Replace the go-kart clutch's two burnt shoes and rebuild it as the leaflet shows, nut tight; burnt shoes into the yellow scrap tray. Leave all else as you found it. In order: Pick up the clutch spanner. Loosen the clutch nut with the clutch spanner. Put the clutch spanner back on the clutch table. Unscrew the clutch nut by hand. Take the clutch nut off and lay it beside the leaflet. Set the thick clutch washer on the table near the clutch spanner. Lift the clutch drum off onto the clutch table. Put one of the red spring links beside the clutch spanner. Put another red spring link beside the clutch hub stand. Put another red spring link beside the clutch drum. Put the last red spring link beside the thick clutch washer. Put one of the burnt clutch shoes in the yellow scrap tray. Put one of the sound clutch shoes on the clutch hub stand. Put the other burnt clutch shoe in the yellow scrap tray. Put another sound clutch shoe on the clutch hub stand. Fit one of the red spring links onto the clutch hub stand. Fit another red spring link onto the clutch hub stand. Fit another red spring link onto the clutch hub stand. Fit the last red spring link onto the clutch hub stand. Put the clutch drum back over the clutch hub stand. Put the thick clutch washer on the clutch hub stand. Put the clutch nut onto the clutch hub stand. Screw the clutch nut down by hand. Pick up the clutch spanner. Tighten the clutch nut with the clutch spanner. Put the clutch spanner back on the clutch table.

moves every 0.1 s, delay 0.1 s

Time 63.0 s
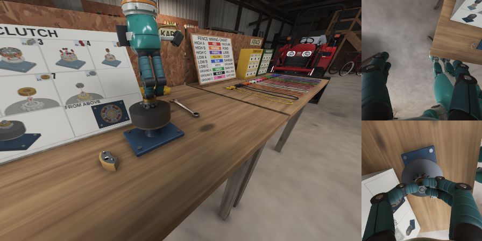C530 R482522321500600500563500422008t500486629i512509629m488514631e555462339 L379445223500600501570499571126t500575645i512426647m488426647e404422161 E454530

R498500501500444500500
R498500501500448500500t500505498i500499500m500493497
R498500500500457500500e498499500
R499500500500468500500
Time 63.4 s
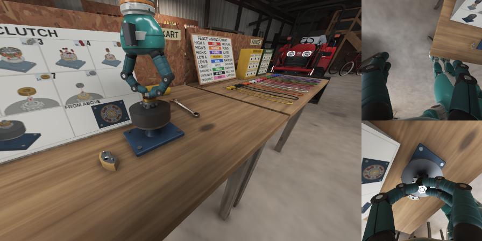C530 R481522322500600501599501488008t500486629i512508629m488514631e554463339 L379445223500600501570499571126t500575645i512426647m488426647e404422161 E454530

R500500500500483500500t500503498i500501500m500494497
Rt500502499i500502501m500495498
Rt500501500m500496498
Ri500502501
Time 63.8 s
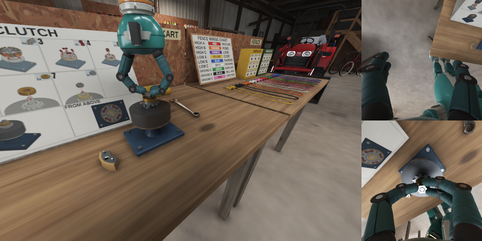C530 R481522322499600501600501503009t500485630i512510630m488514631e554463339 L379445223500600501570499571126t500575645i512426647m488426647e404422161 E454530

Ri500501500m500497498
Rt500501500i500499500m500499500
R500501500500502500500t500499500i500500499m500501500
R500501500500506500500t500498500i500502500m500502500
R500501500500513500500t500496500i500504500m500504500
R501500500500524500500t500495500i500505500m500505500
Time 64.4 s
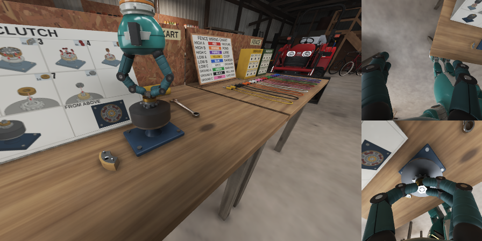C530 R481522322499600501600501496012t500484630i512511629m488515631e554463339 L379445223500600501570499571126t500575645i512426647m488426647e404422161 E454530

R502500500500535500500t500495500i500508501
R502500499500545500500
R502501498500552500500t500499500m500501499e501497499
R502501498500555500500
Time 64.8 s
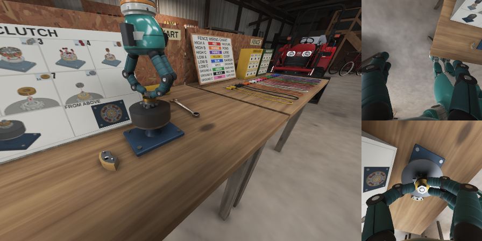C530 R482523321500600501581501441023t500479630i512518630m488520631e555463339 L379445223500600501570499571126t500575645i512426647m488426647e404422161 E454530

R502499498500555500500
R501501497500555500500
R500500498500554500500i500501500e500497500
R500500497500555500500
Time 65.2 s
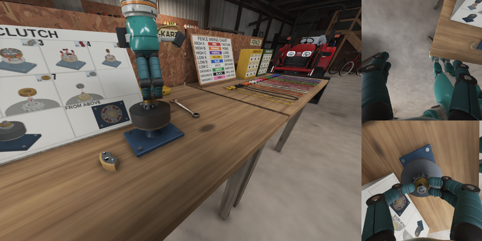C530 R482523320500600500511500401024t500479630i512519630m488520631e555463339 L379446223500600501570499571126t500575645i512426647m488426647e404422161 E454530

R499500497501555500500
R499500497501556500500
R498500498500555501500
R498500499500556501500e499497500
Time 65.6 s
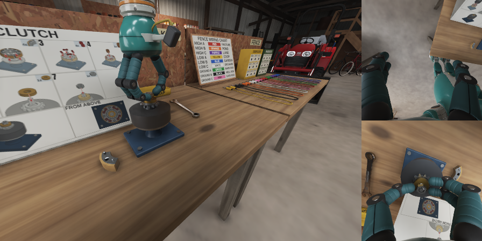C530 R482523319501600500433501425024t500479630i512520630m488520631e554463339 L379446223500600501570499571126t500575645i512426647m488426647e404422161 E454530

R498500499500556500500
R497499499500555500500
R497500500500555500500
R497500501500556500500
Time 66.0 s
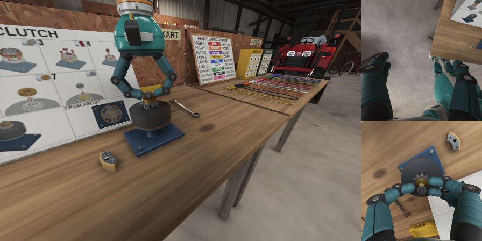C530 R481523319500600500400500499024t500479630i512520630m488520631e553462339 L379445223500600501570499571126t500575645i512426647m488426647e404422161 E454530

R497500501501556500500e498497500
R498500501501555500500
R498500502500555501500
R498500502500556501500
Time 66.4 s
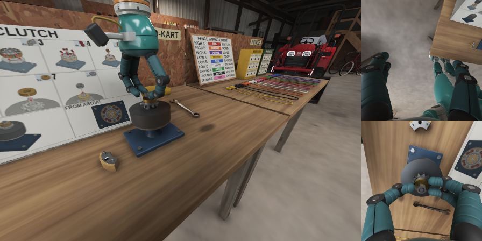C530 R480523319500600500433500574024t500479630i512520630m488520631e552462338 L379445223500600501570499571126t500575645i512426647m488426647e404422161 E454530

R499500503500555500500
R500501503500556500500e500496500
R500500502501554500500
R500499502501543500500
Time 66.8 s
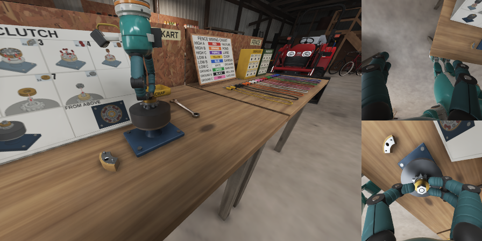C530 R479523320500600500511500599024t500479630i512520630m488520631e552461339 L379445223500600501570499571126t500575645i512426647m488426647e404422161 E454530

R501500501500531500500
R501501501500517500500
hold
hold
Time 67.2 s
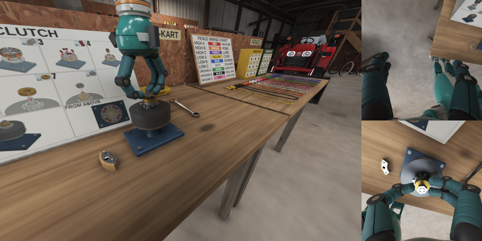C530 R480523321500600500548500588024t500479630i512520630m488520631e552461339 L379445223500600501570499571126t500575645i512426647m488426647e404422161 E454530

Rt500505499i500496500m500496500
Ri500495500m500495500
Rt500505500i500495500m500495500
Rt500503500i500495500m500495500
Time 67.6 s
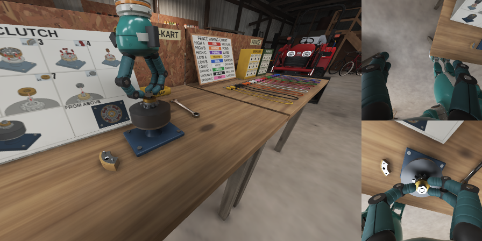C530 R480523321500600500548500588016t500483629i512517630m488516631e552461339 L379445223500600501570499571126t500575645i512426647m488426647e404422161 E454530

Rt500503500i500495500m500495500
Rt500503500m500500499
Rt500501498i500499499m500498498
Rt500504497i500498498m500495497
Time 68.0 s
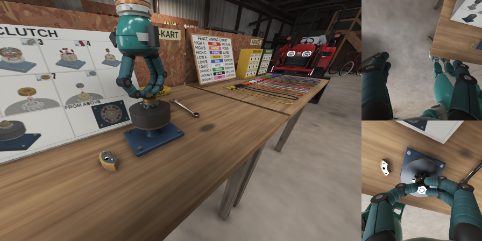C530 R480523321500600500548500588010t500485630i512511630m488515631e552461339 L379445223500600501570499571126t500575645i512426647m488426647e404422161 E454530

R500500500500499500500i500498498
R500499499500493500500t500501499i500500499m500497499
R500498499500485500500t500502499i500499500m500495499
R499499499500474500500
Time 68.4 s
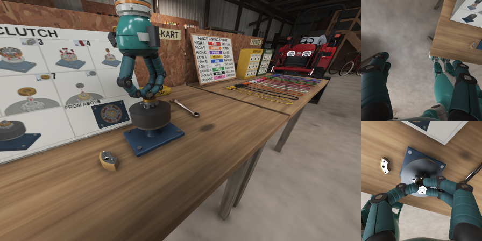C530 R480523321500600500538500593009t500485629i512510629m488514631e552461338 L379445223500600501570499571126t500575645i512426647m488426647e404422161 E454530

R499499498499463500500t500503498
R500499497499455500500i500499500m500495498
R500499497500449500500t500504498e499498500
R501499497500446500500i500499500m500494497
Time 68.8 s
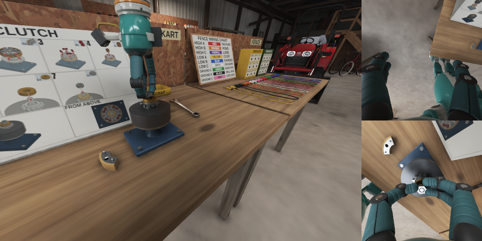C530 R479523320500600500473500596009t500485629i512509629m488513631e552461338 L379445223500600501570499571126t500575645i512426647m488426647e404422161 E454530

R501499497500447500500t500505498i500499500
R502499498500447500500
R502499498500447499500t500506497i500498500m500493497
R502499499500447499500e501498500
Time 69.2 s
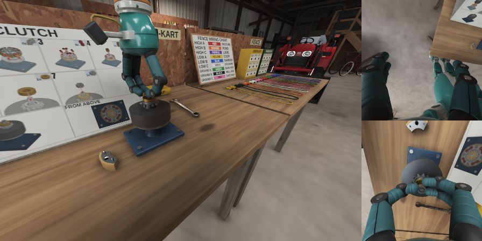C530 R480522319500600500412500547007t500486629i512508629m488513631e552462339 L379445223500600501570499571126t500575645i512426647m488426647e404422161 E454530

R502499499499446500500t500505497
R502499500499446500500t500504498
R503499501500447500500i500501500m500494497
R502499501500447500500t500503499m500495498
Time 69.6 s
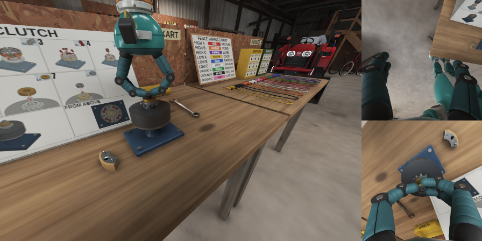C530 R481522319500600500405500468007t500486630i512507629m488513631e554462339 L379445223500600501570499571126t500575645i512426647m488426647e404422161 E454530

R502500501500446499500i500502501e501498500
R502500502500446499500t500502498
R501500502500446500500
R501500503500446500500
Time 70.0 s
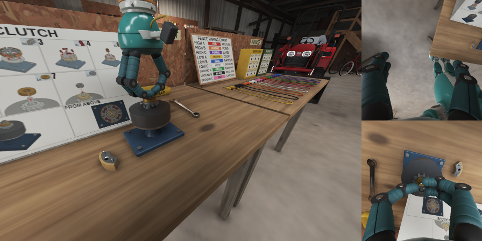C530 R482522319500600500458500409008t500485630i512509629m488513631e555462339 L379445223500600501570499571126t500575645i512426647m488426647e404422161 E454530

R500500503500447500500
R500500503500447499500t500503499
R499500502500447499500e499498500
R498500502500447500500t500504499
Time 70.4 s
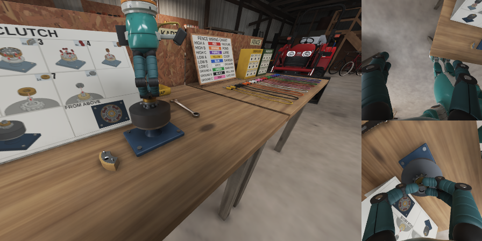C530 R482522321500600500537500407008t500485630i512509630m488513631e555462339 L379445223500600501570499571126t500575645i512426647m488426647e404422161 E454530

R498499502500446500500
R498500502500446500500
R497500501500447499500
R498500501500457499500
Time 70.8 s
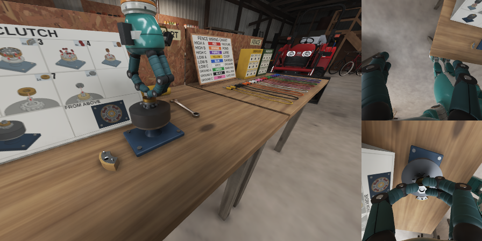C530 R481522321500600501593500463008t500486630i512509630m488513632e554463339 L379445223500600501570499571126t500575645i512426647m488426647e404422161 E454530

R499500500499470500500t500502498
R499500500499483500500t500502499
R500500500500494500500
Rt500502499
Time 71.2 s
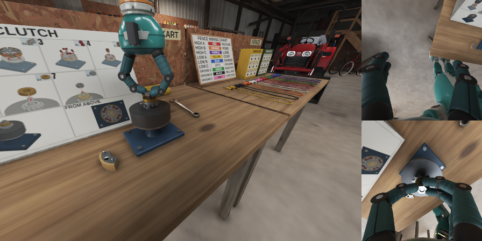C530 R481522322500600500600500491008t500486630i512509630m488513632e554464339 L379445223500600501570499571126t500575645i512426647m488426647e404422161 E454530

hold
hold
R500498500
R500496500
R499495500
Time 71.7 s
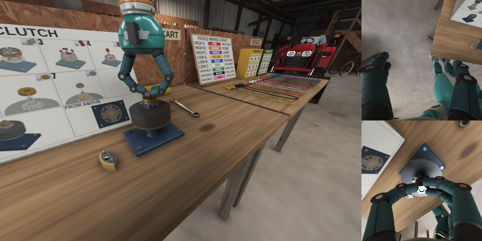C530 R481522322500600500600500491008t500486630i512509630m488513632e554463339 L379445223500600501570499571126t500575645i512426647m488426647e404422161 E454530

R500495500
hold
R500499500
hold
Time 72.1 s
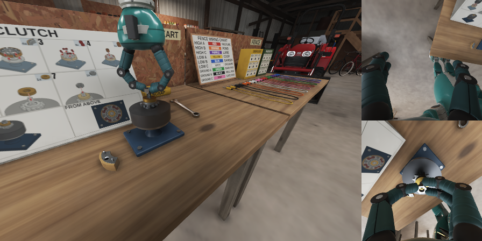C530 R481520322500600500600500491008t500485630i512509630m488513632e554463339 L379445223500600501570499571126t500575645i512426647m488426647e404422161 E454530

hold
R500495501500502500500e500494499
R501491504500504500500
R504497514500512500500
R507508526500521500500
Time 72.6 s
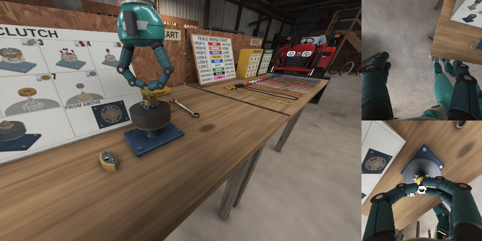C530 R481518323500600500599500486008t500485630i512509630m488513632e556461338 L379445223500600501570499571126t500575645i512426647m488426647e404422161 E454530

R507517537500527500500
R506524544500530500500
R502530546500529500500
R497532544501525500500
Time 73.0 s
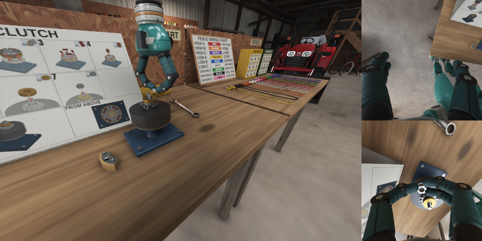C530 R484527340500600500585500447008t500485630i512509630m488513632e559466339 L379445223500600501570499571126t500575645i512426647m488426647e404422161 E454530

R493535541501517500500
R490536537501510500500
R490536529m500495497e481517499
R492532520m500494497e484514499
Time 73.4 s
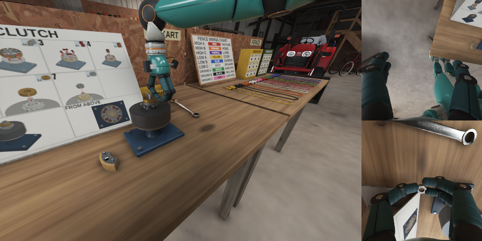C530 R481542357501600499570499429008t500485630i512509630m488513632e551474338 L379445223500600501570500571126t500575645i512426647m488426647e404422161 E454530

R495525510
R498518503m500495497
R500509500t500502499
hold
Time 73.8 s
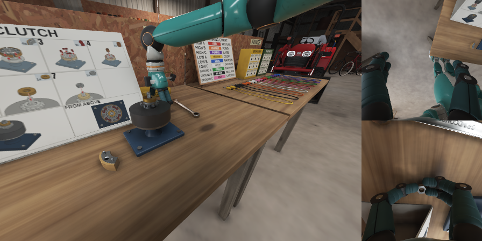C530 R479552361500600500570500429008t500485630i512509630m488513631e549477338 L379445223500600501570499571126t500575645i512426647m488426647e404422161 E454530

Rm500496498
hold
Rt500502499m500497498
Rt500501500m500499500
Rt500499500i500501500m500501500
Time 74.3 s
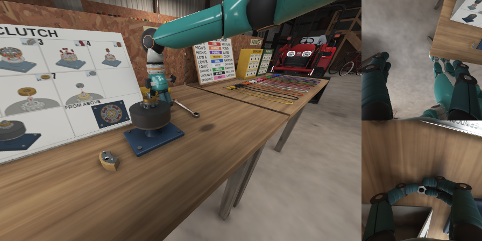C530 R479552361500600500570500429009t500485630i512509630m488513631e549477338 L379445223500600501570499571126t500575645i512426647m488426647e404422161 E454530

Rt500498500i500503500m500502500
R500499500t500496500i500504500m500503500
R500492500t500495500i500505500m500504499
R501483498t500489501i500514501m500511500
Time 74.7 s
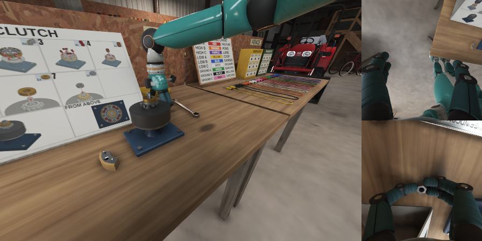C530 R479552361500600500570500429015t500482630i512512630m488516631e549477338 L379445223500600501570499571126t500575645i512426647m488426647e404422161 E454530

R503472492t500490500i500514501m500511500
R504464485t500493499i500511501
R504460477m500504499
R504460470
